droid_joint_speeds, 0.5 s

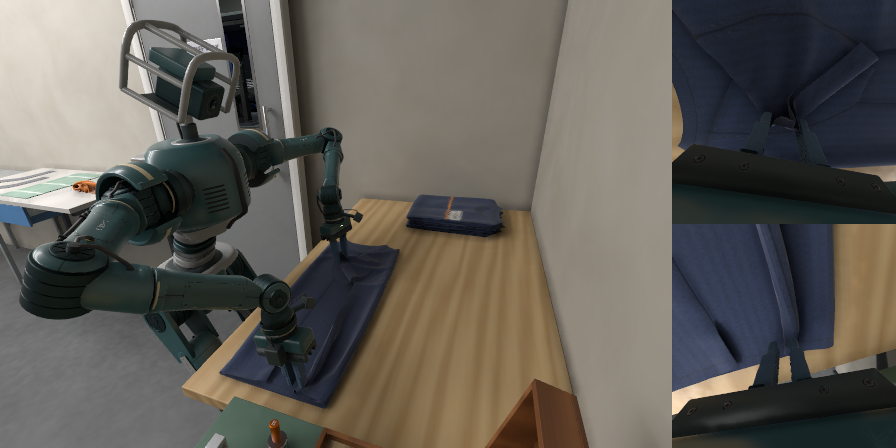R joints 96 56 -123 113 -106 59 -28, 425 -260 828, 15 0 -99, 99 -1 15, 15. L joints 94 65 -123 134 -117 64 60, 326 240 836, 13 -4 -99, -25 -97 0, 36. Torso joints 385. Base. Camera 731 -698 1402, -37 84 -40, 92 38 -6

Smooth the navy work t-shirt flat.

[0.04, 0.01, -0.05, 0.06, 0.10, 0.06, -0.01, 0.86, 0.00, -0.03, 0.01, 0.02, 0.21, 0.13, 0.01, 0.68, 0.000, 0.000, 0.000, 0.000]
